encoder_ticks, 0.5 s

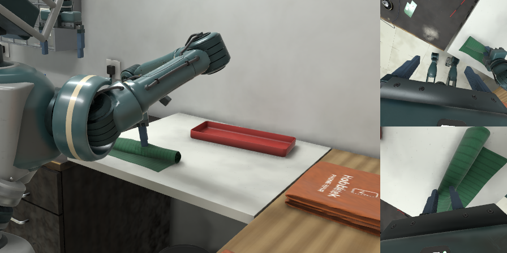R joints 122 38 -125 115 -86 67 -41, 450 -176 47, 22 -8 -97, -91 -38 -17, 28. L joints 139 20 -110 81 -45 98 -124, 428 84 297, 0 0 -100, 0 -100 0, 110. Torso joints 255. Base. Camera -761 -656 509, 92 25 -30, 28 -96 5
3436,2482,625,3354,1065,2816,1581,28,3629,2279,799,2969,1531,3160,632,110,255,0,0,2048

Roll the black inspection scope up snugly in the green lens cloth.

3440,2480,629,3484,1023,2813,1720,26,3628,2276,799,2963,1531,3163,630,110,254,0,0,2048
